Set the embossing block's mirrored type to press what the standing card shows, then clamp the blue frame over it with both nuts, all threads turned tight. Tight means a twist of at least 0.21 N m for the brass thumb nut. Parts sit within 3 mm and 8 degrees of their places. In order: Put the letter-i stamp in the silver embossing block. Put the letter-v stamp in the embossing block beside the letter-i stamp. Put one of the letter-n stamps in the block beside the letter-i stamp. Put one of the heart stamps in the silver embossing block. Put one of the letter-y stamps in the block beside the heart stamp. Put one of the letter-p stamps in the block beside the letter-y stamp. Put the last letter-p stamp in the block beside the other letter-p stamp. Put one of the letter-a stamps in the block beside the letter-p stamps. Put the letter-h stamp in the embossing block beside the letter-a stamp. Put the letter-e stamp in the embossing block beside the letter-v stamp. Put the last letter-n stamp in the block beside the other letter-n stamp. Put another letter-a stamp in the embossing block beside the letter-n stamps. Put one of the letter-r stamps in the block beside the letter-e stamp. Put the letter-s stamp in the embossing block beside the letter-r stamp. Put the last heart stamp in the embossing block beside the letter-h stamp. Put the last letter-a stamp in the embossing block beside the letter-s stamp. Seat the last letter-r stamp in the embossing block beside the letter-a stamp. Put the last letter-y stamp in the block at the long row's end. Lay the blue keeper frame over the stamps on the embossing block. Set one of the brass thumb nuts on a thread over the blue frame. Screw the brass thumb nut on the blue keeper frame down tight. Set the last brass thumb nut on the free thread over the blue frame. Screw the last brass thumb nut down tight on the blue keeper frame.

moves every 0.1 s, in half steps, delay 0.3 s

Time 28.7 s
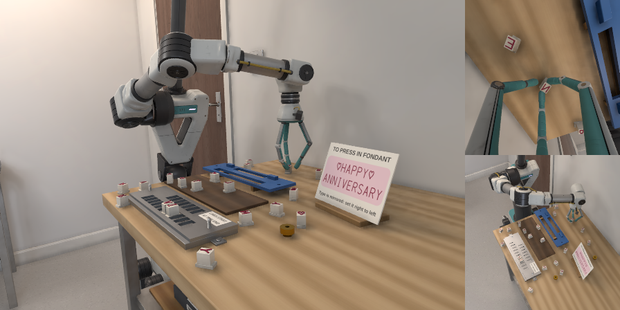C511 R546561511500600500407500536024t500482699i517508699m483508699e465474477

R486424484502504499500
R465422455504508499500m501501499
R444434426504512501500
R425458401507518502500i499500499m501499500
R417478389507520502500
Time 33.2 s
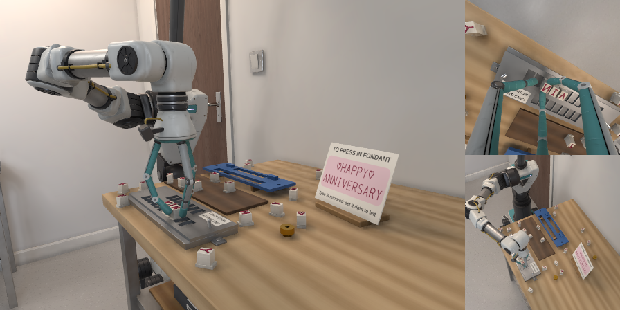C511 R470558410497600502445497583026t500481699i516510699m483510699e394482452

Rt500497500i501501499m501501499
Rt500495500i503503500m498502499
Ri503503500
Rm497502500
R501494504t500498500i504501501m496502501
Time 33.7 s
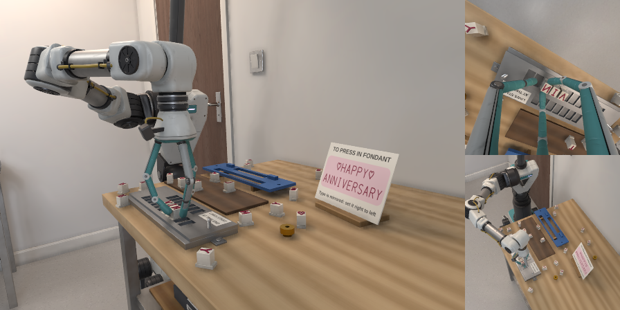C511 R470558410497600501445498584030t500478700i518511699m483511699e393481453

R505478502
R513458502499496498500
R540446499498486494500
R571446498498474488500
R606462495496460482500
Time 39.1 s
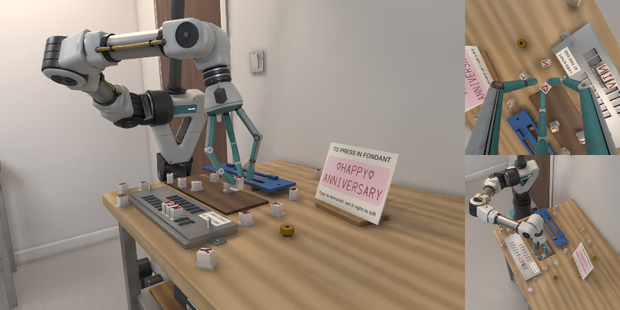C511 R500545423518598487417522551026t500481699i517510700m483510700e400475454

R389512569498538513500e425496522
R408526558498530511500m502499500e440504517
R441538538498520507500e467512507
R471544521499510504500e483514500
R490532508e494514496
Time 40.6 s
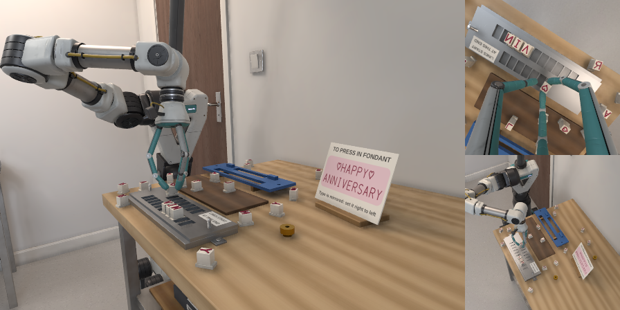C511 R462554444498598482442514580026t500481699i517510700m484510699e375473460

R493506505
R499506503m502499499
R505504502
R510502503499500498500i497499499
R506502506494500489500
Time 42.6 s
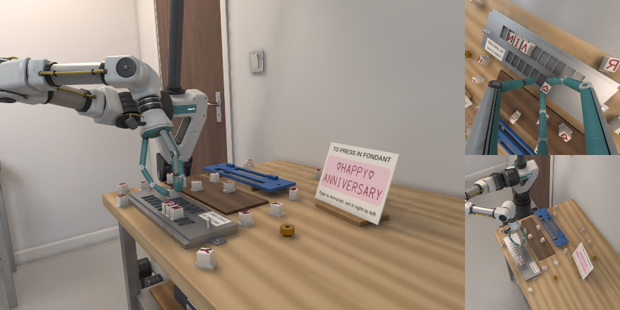C511 R461557445525593474448536577033t500476699i518512699m480512699e355485466

R512448473503510501500m499500500e515474499
R521448446503520503500
R533460414506532504500
R541476392506542504500
R545488376504546505500
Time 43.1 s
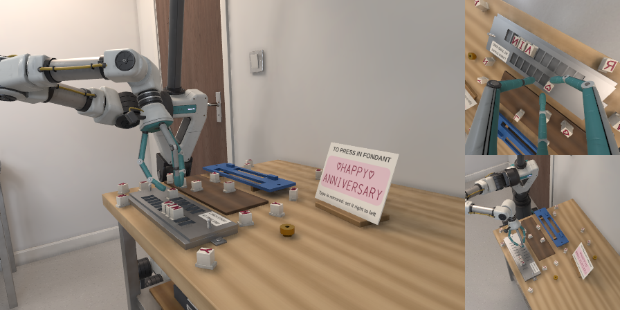C511 R462552443524593474449535579039t500474700i523513700m478513700e356483466

R547494369502548506500e604478465
R549496368499550504500e614480468
R549498368499550504500e617488472
R549498368497550503500e627496475
R549498368495550504500
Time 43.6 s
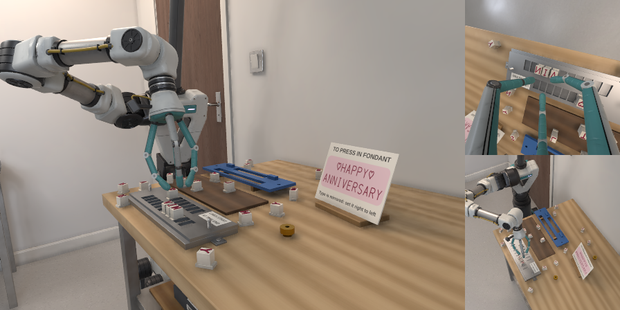C511 R471547416511596473478529593039t500474700i523513700m478513700e380474458

R547498369493548505500
R547498373492546503500
R541502388492542503500
R535508407492536503500
R524520436492524503500
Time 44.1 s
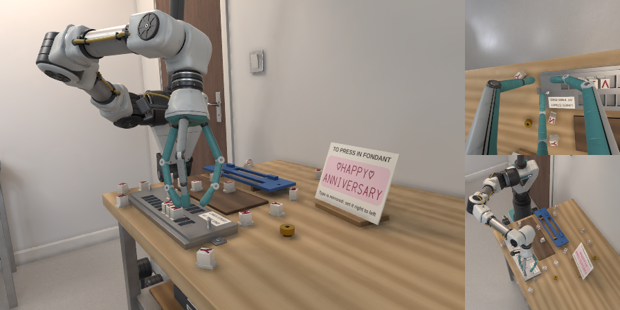C511 R481547385496595470513530595039t500474700i523513700m478513700e411476454

R515526463494514500500
R505520483
R501512496
hold
R499500504498500501500
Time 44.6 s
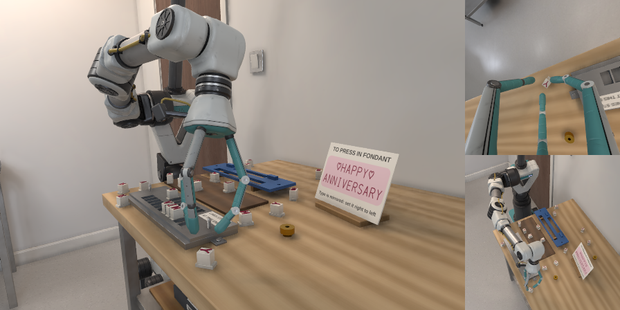C511 R487551368488594469533533589039t500474700i523513700m478513700e431485454

hold
hold
hold
hold
R498496505
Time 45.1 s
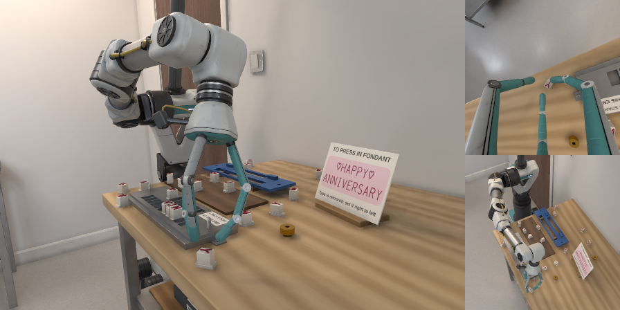C511 R487553368488594468533534588039t500474700i523513700m478513700e431485454

hold
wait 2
R498508505500502500500
R497518503500504500500
R497528503
R497530503
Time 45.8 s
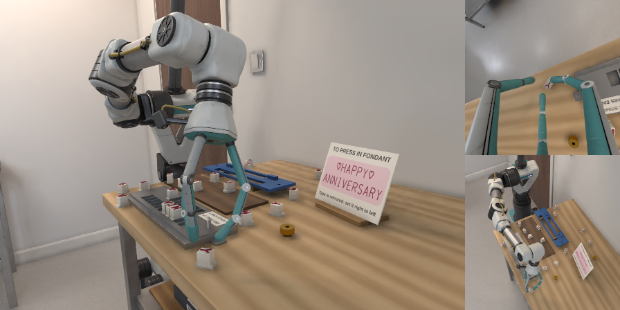C511 R487553368488594468533534588039t500474700i523513700m478513700e430485454

R498526505
R499520504
hold
hold
R499498504
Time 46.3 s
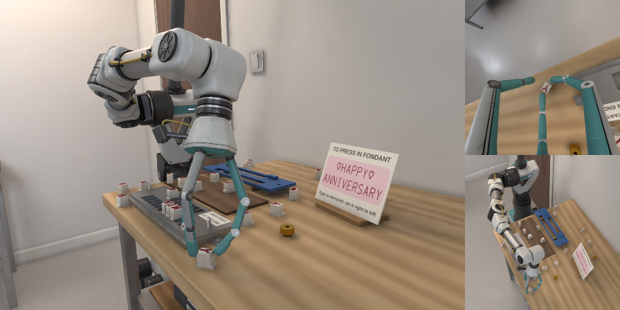C511 R486559368488594468534534588039t500474700i523513700m478513700e430487453

hold
hold
Rt500503500i497498500m503498500
Rt500505500i495497500m505497500
Rt500505500i495497500
Rt500504499i495497498m505497498
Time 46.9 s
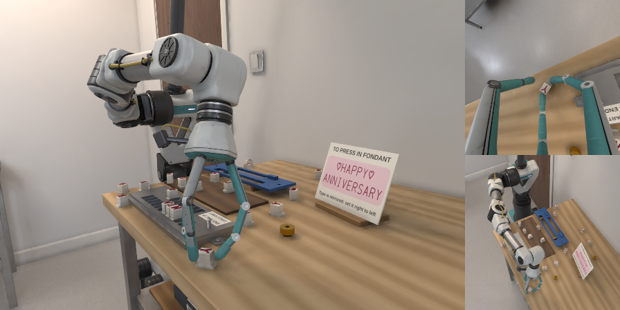C511 R486560368488594468534534588039t500474700i522513700m478513700e429488453

Rt500512496i485491494m515491494
Rt500503499i495498499m504498499
R499494504t500506499i488495497m512495497
R499480504t500494503i501505502m500504502
R500464506m500505501
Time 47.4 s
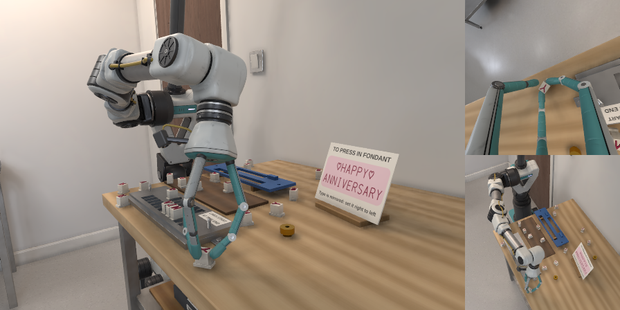C511 R486560368488594468534534588018t500487697i516506698m484506698e429488453

R497442516501496502500i501505501m500505501
R490430533503488503500i500502500
R481434566506476504500
R471446597509464507500i499500500
R465468623512456509500i499499499m501499499e394448505
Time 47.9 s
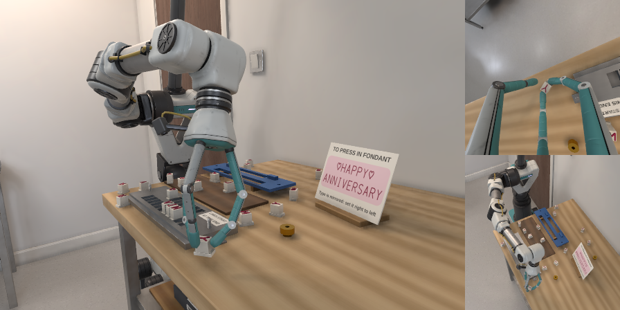C511 R486554369488594468533534588027t500481700i518511700m483511700e429486454

R460484635514450510500i499498499m501498499
R458494640516448509500i499498499
R459498642516446509500
R459498642514446510500i498499500m501499500
R459498642513446508500
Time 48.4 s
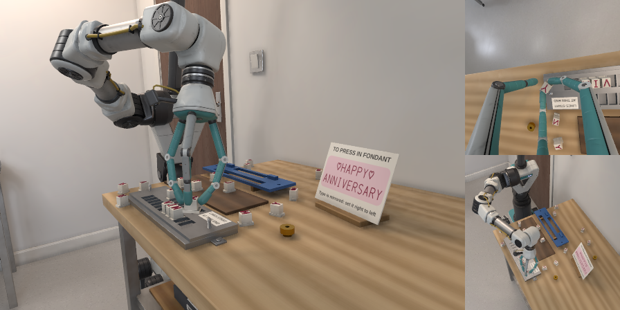C511 R478545395492596472499528596026t500481700i518510700m483510699e404472456

R460498639513446508500e422500515
R462502634513448506500e429504514
R467512618511454507500
R474526596508464506500
R483538561508476504500m502499500
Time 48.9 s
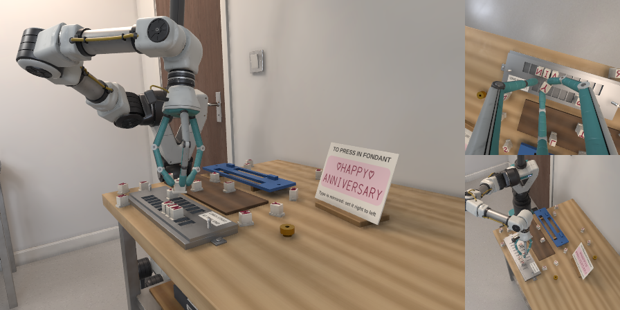C511 R470545423496597478461519590026t500481700i517509700m483509700e387470458

R492542532
R496530514i498500499
R500516506m502500499
hold
R501500502
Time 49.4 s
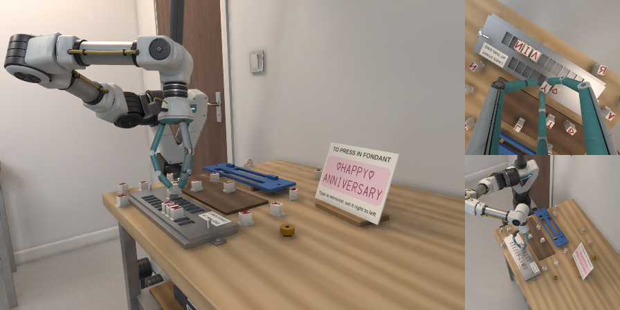C511 R465553439498598482442514581025t500481700i517509700m483509700e378474459

hold
hold
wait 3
R503498501i498501500m503501500
hold
hold
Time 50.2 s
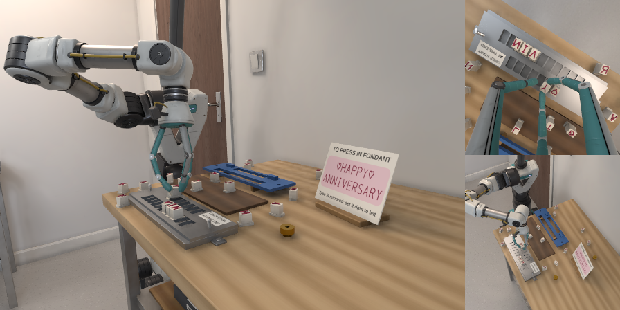C511 R465554439498598482442513581025t500481700i517509699m483509699e378474459

hold
Rm502499499
hold
Ri497499500
R499500504496498495500i497499499
R498504505495496491500
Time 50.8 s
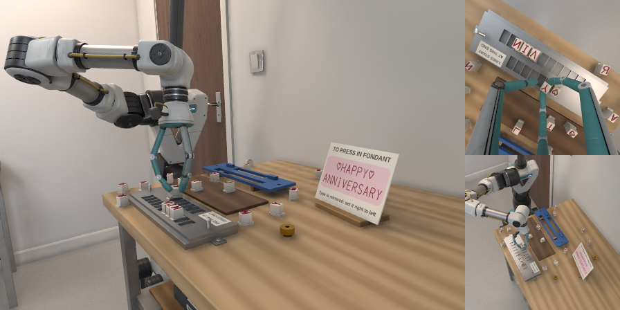C511 R465554439498598482442513581026t500481700i517510700m483510700e379474459

R498506505i497499499
R499506503m503499499
R507504502
R509502501499500498500
R506500504495500491500
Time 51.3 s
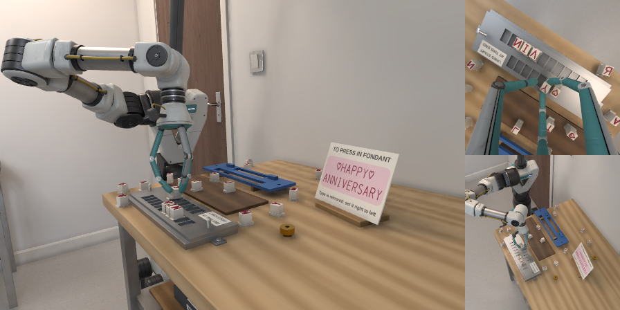C511 R465555439502598480442517579025t500481700i516510699m483510700e376475459

R496502508491500480500
R487504511485500469500e413532524
R481506513483500464500
R485504512488500472500
hold
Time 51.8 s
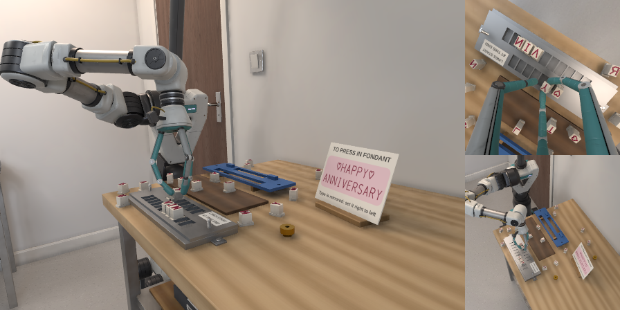C511 R466556439509597477443524579025t500481700i518509700m484509699e369478461

hold
Ri496500499m502500500
Rm501500500
hold
Ri496500499
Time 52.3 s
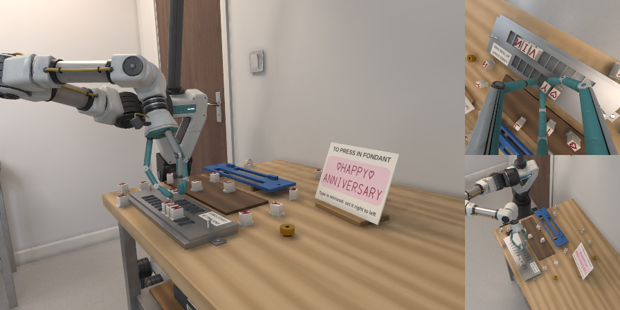C511 R465557440524593471448538577025t500481700i517509700m484509699e359483464

R501498502t500495500i500502500m497502500
Ri501503500
Rm497502500
Ri501502499m498501500
Ri502501499
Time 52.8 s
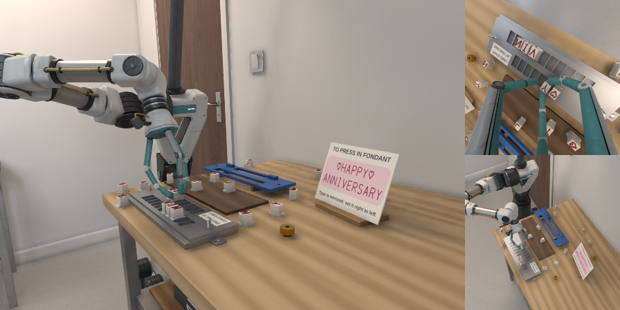C511 R465557440523593471448537577027t500480700i517510699m483510700e359483464

Ri502500500
R501488504t500498500i503501501m498501500
R502470506
R509452518501502502500
R520442540503504503500i501500500
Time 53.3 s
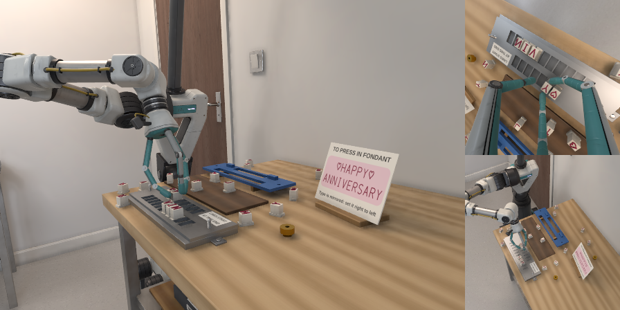C511 R465557440523593471448537577035t500476700i520512699m479512700e359483464

R537446568508506504500e542456494
R553462596510508505500e568446489
R563478618512508504500e587442488
R568490629513510506500e602442488
R568496633513510506500e612444493
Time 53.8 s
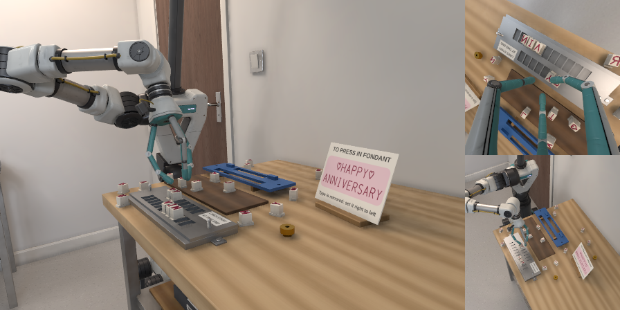C511 R468548446522594472449535578039t500474700i522513700m478513700e363477464

R569498635515510507500
R569498635515510507500
R570498632515510507500
R570498632515510505500e622462516
R570498632515510505500
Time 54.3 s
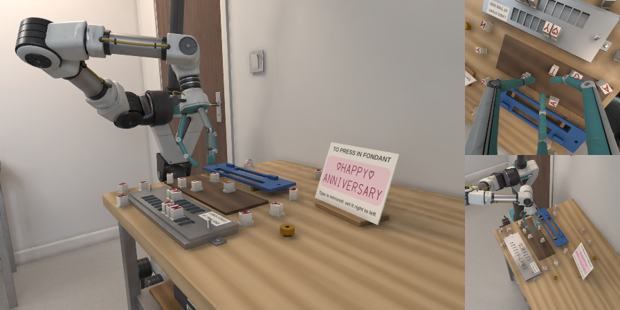C511 R482546474515597479454525585039t500474700i522513700m478513700e387463462

R570498632513510506500
R570498632513510508500
R569498630513510508500
R567498629513510508500e615488549
R561504620513510506500
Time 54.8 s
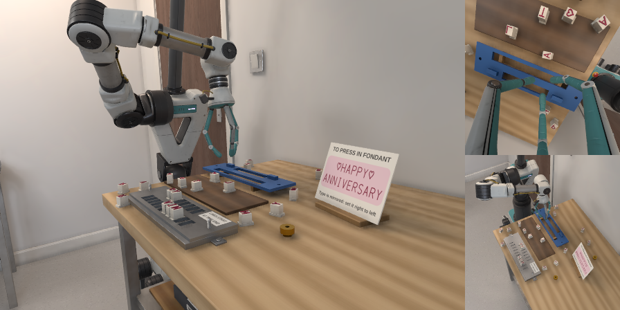C511 R497546504508599489460514591039t500474700i522513700m478513700e418453467

R554512606510508505500
R542522583510506503500
R527534552507504502500
R513534525
R505524509
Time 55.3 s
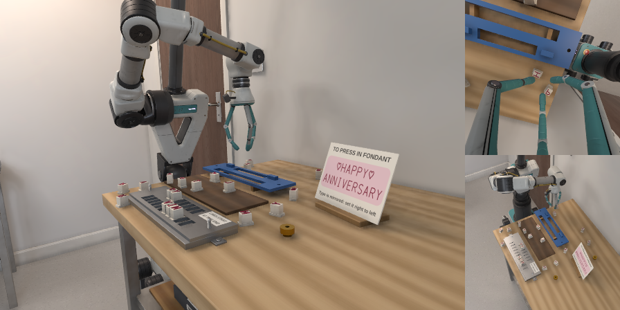C511 R511547532501600497466503594039t500474700i522513700m478513700e444450479

R499512504500500500500
R499504504
hold
hold
R501498502
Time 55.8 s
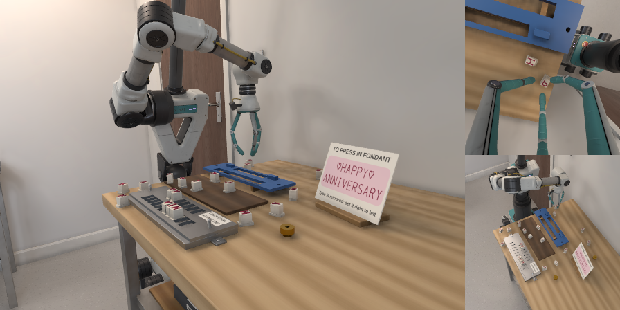C511 R514553539500600500468500595039t500474700i522513700m478513700e451453481

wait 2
R503510501
R502520499500502500500
R502530499
R503530501
R501526502
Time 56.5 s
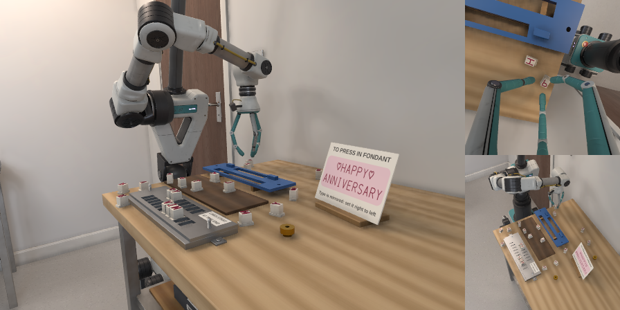C511 R514554539500600500468500595039t500474700i522513700m478513700e452453481

R501520504
R501512502
hold
hold
hold
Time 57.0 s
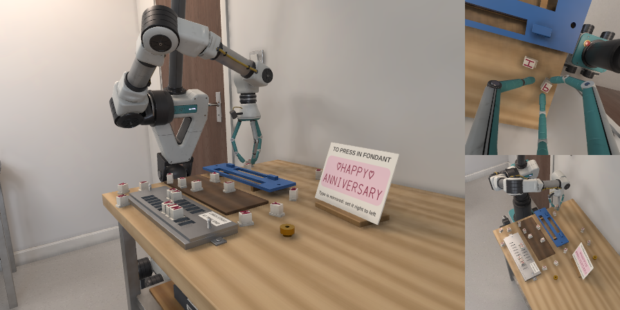C511 R514560538500600500469500595039t500474700i522513700m478513700e454456481

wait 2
Rt500506500i496497500m505497500
hold
Ri496497500m504497500
Rt500505499i495497499m505497499
R501490504t500501500i498499500m501499500
R501476502i499500500
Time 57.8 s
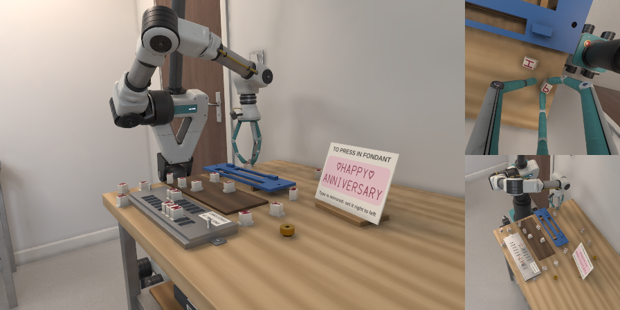C511 R514561538500600500469500595029t500480700i519511700m482510700e454456480

R497452499t500498500m500501500
R494432489
R484424465501498502500
R472430432502494506500m501500500
R457448401503492508500i498500500
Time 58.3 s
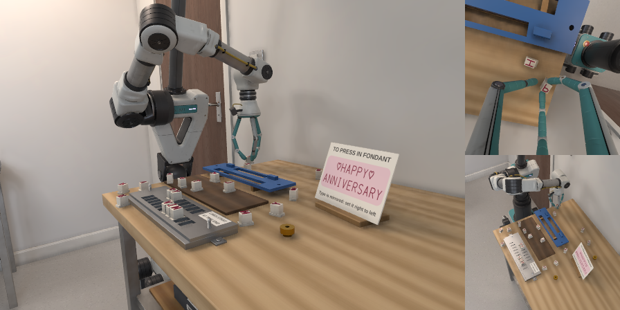C511 R514556538500600500469500595026t500481700i517509700m483510700e453455481

R449470378503490508500m502500500
R442488370503490509500e403534436
R442496366503490509500e404536443
R442500366503490509500e411540451
R443500367503490509500m502499499e413540456
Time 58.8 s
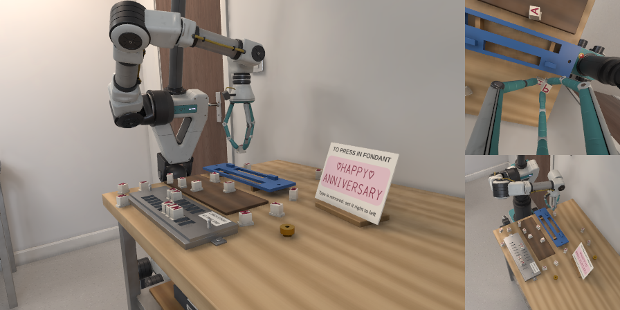C511 R504544516496600503463496593026t500481699i517510700m483510700e432456468

R443500367503490509500i498500499e417540463
R442498366503490508500e426540471
R440498366503488509500e432538475
R440498366505488509500m502500499e438532481
R443498367505490509500
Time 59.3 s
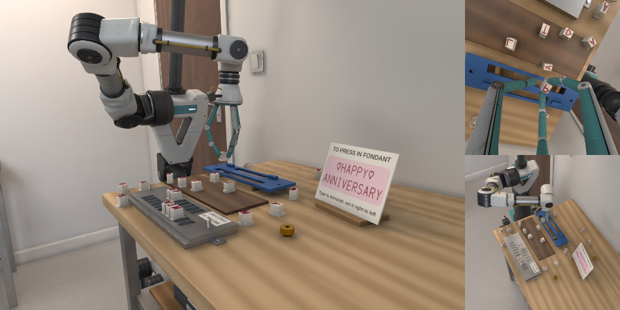C511 R491544485489599506457490590026t500481699i517510699m483509700e413465459

R443498367503490508500
R443500367503490508500
R444502369503490508500
R449516384503490508500
R458532405502492506500i498499500m503500500
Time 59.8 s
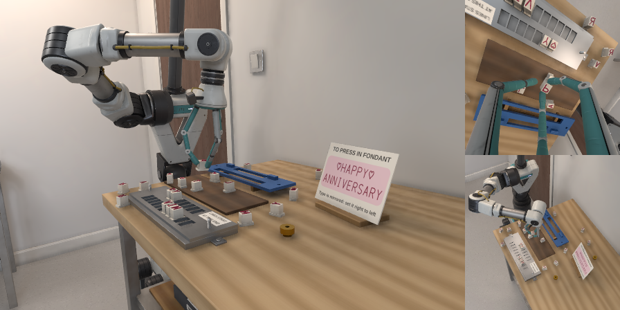C511 R478544454483598509450483585026t500481699i517510699m483509699e401472456

R472544438501494504500
R486550467e503524490
R496542489e504514494
R500526500498500501500i497500499e503508497
Re505508496
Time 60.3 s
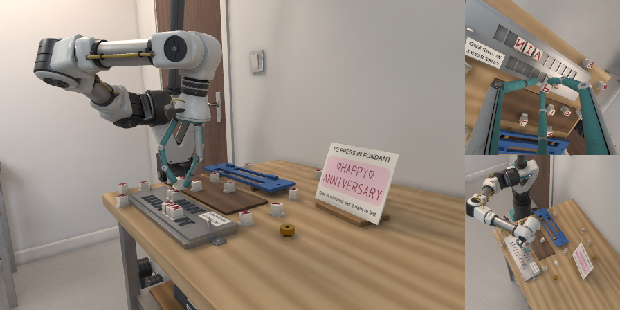C511 R469550435479597511447479582026t500481699i517509700m484510699e399477454

hold
hold
hold
hold
R501502504501502504500
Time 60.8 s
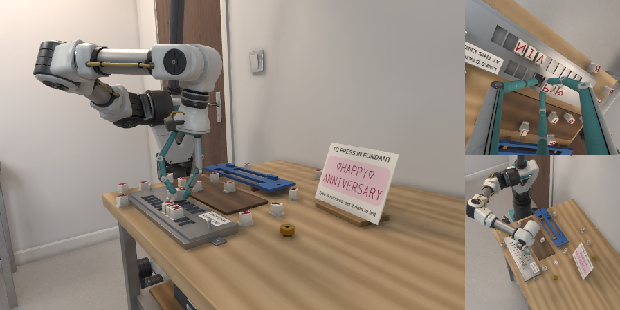C511 R469555434478597511446479582026t500481699i517510700m484510700e399479453

R501504504502502506500
R503508503502502506500i497500499
R503506501
R505504502
R507502502499500498500
R506500504496500489500
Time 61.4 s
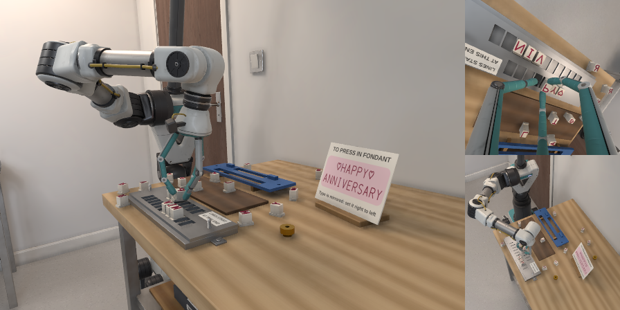C511 R469556434476596512448477582026t500481699i517510699m483510700e401479453

R498500507491500480500
R487500511485500469500m502499499
R481502513484500465500
R484500510486500473500i496499499
Rm501499500
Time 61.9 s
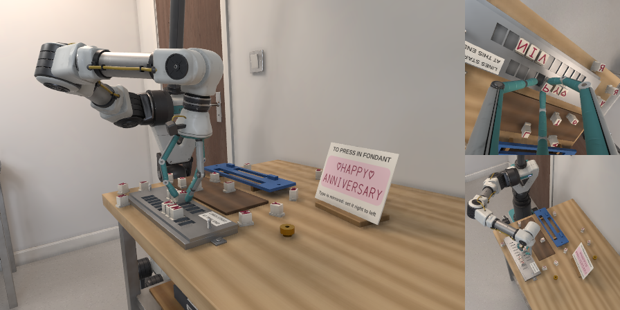C511 R470557434483598509446483583026t500481699i517510699m484510700e393480453

Ri496499500
hold
hold
Rt500497500i498501499m499502500
Rt500495500i501503499m496503500
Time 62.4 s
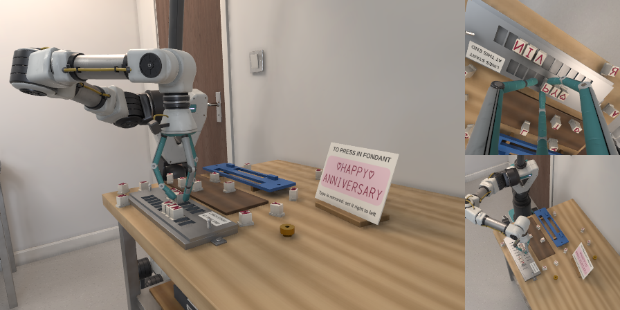C511 R468558435498600502445497583025t500481699i517509700m484509699e383482455

Rm496503500
Ri502502500
R501494504t500498500i504502500m498501500
R501478504m498501500
R503456503
